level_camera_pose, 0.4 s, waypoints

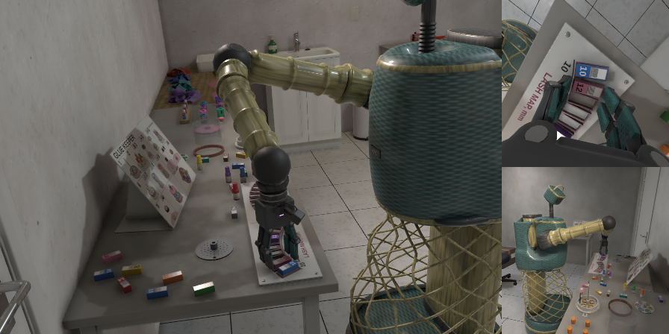R 11 612 926, 1 100 -1, -90 0 -44, 56. Base. Camera 1449, -4 38 92, 100 9 0
R503653482501600499410500456056 B500500500

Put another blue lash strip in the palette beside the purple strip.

R495645479500600499409500459061
